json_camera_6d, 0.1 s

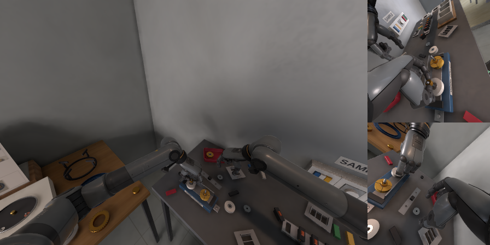R 205 216 582, 1 83 55, -72 -38 59, 33, tips 17 12 123, 27 80 125, 6 44 75, -13 40 66. L 41 282 593, 1 84 54, -98 -10 17, 4, tips 17 -31 107, 25 -58 109, 6 -45 65, -13 -42 58. Base. Camera 620, 0 -84 -54
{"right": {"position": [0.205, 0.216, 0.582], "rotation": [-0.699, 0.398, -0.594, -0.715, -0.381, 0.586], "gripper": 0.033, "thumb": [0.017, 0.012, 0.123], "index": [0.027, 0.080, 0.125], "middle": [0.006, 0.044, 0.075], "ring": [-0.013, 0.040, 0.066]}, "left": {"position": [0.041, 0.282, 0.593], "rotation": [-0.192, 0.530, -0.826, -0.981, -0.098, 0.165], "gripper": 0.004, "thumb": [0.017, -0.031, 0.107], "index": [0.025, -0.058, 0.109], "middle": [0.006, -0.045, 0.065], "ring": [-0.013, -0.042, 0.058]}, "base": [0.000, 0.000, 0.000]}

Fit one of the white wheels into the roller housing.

{"right": {"position": [0.205, 0.216, 0.582], "rotation": [-0.699, 0.398, -0.594, -0.715, -0.381, 0.586], "gripper": 0.033, "thumb": [0.017, 0.012, 0.124], "index": [0.026, 0.080, 0.125], "middle": [0.006, 0.044, 0.075], "ring": [-0.013, 0.040, 0.067]}, "left": {"position": [0.041, 0.286, 0.596], "rotation": [-0.192, 0.530, -0.826, -0.981, -0.098, 0.165], "gripper": 0.000, "thumb": [0.018, -0.035, 0.106], "index": [0.025, -0.053, 0.106], "middle": [0.006, -0.045, 0.065], "ring": [-0.013, -0.042, 0.057]}, "base": [0.000, 0.000, 0.000]}
